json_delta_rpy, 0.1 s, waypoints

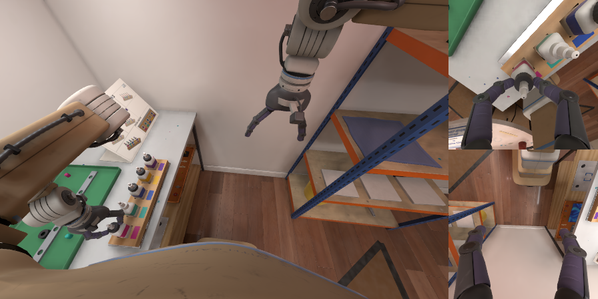R 398 -100 1239, 0 0 -100, 0 100 0, 126, tips 0 -74 146, 0 74 147. L 155 410 967, 0 0 -100, 76 -65 0, 30, tips 0 24 145, 0 -22 146. Base. Camera 91 9 1548, 61 7 -79, 11 -99 0

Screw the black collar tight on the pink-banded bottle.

{"right": {"position": {"x": 0.2, "y": 0.0, "z": 0.0}, "index": {"index_x": 0.0, "index_y": -0.1, "index_z": 0.0}}, "left": {"position": {"x": 0.8, "y": 0.3, "z": -0.5}, "rotation": {"roll": 0.0, "pitch": 0.0, "yaw": -0.4}, "grip": 0.26, "thumb": {"thumb_x": 0.0, "thumb_y": 0.6, "thumb_z": -0.2}, "index": {"index_x": 0.0, "index_y": -2.0, "index_z": -0.2}}}
